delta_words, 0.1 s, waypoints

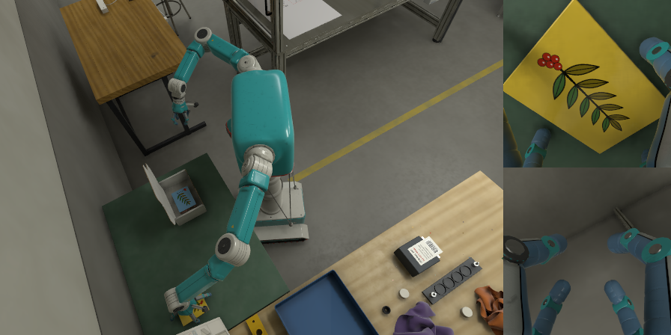R -504 1279 1089, -16 96 -21, -65 -26 -71, 50, tips 0 -31 123, 32 0 123, 0 32 123, -31 0 123. L -380 1383 160, 1 100 0, 52 -1 -86, 109, tips 0 62 123, 88 0 114, 0 -61 123, -89 0 114. Base. Camera 1396, -8 86 51, 100 9 0

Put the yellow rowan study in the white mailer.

R right 0 open 1t500501500i500500500m500501500r500500500 L up 1 near 1 tipaway 0 close 2t500496500i499500501m500503500r500500500 B500500500
